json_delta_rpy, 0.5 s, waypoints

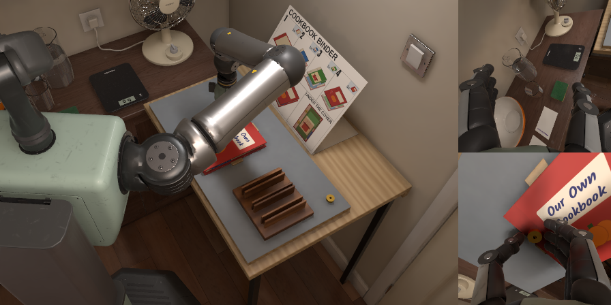R 539 -330 68, -1 0 -100, -99 10 1, 33, tips 0 -26 145, 23 24 147, 0 24 147, -23 24 147. L 518 291 286, 79 -19 -59, -50 -75 -43, 126, tips 0 76 145, 23 -74 147, 0 -74 147, -23 -74 147. Base. Camera -448 -402 1195, 59 4 -81, 6 -100 0

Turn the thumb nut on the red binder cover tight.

{"right": {"position": {"x": -0.2, "y": -0.4, "z": 0.6}, "rotation": {"roll": 0.2, "pitch": -0.2, "yaw": 63.4}, "thumb": {"thumb_x": 0.0, "thumb_y": 0.2, "thumb_z": -0.2}, "index": {"index_x": 0.0, "index_y": 0.1, "index_z": -0.1}, "middle": {"middle_x": 0.0, "middle_y": -0.4, "middle_z": -0.1}, "ring": {"ring_x": 0.0, "ring_y": -0.2, "ring_z": -0.1}}, "left": {"position": {"x": -0.1, "y": -0.1, "z": 0.3}}}
